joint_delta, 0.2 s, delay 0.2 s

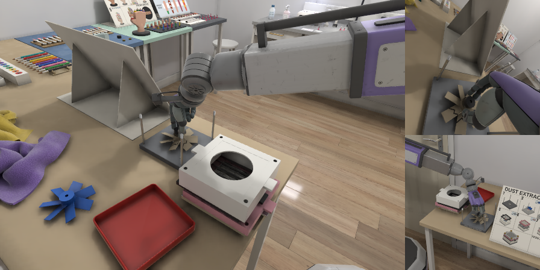R joints -10 74 140 -34 -54 66, 731 50 822, 0 2 -100, 77 -64 -1, 31, tips 15 24 122, 24 70 123, 7 70 123, -9 31 78, -18 32 70. Torso joints 695. Base. Camera 391 517 1216, 40 -71 -58, -85 -52 5

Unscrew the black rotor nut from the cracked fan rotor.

R467520588480167936501t500500500i500500500m500500500r500499499l500500501
